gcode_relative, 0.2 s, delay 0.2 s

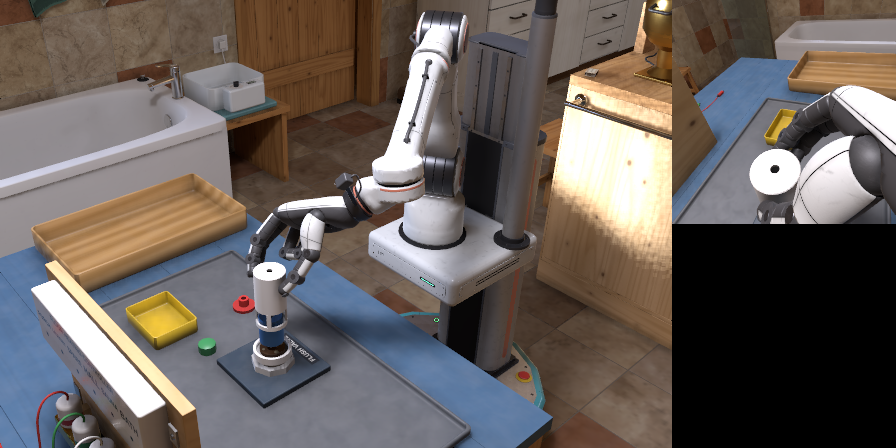R 654 145 218, 65 6 -75, 9 -100 0, 52, tips 21 28 176, 34 102 178, 9 102 178, -14 57 86, -30 57 77. Base. Camera 1261 1040 972, -56 -66 -51, -76 65 0

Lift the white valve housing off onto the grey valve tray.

G91 G1 X0.2 Y4.6 Z34.4 A0.0 B0.0 C0.0 S37.1
M100 (ring) -0.9 0.7 -3.1
M100 (little) -0.4 0.9 -2.5
